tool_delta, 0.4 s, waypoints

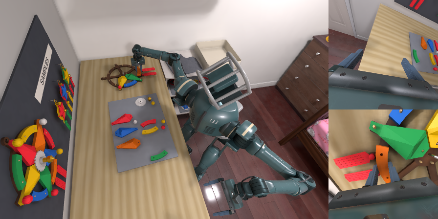R -167 1037 1172, 1 100 0, -96 1 -26, 28. L 254 864 146, -76 64 -10, -23 -13 96, 110. Base. Camera 1077, 4 81 59, 100 -5 0

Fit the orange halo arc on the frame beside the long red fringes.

R498503508500500500473 L500500500 B500500500
